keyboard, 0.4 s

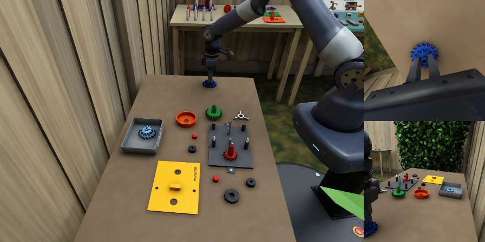R 126 582 1015, 0 100 0, -10 0 -99, 18. Base. Camera 617, -1 64 77, 100 2 0

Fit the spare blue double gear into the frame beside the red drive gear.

> r4 s1 x18
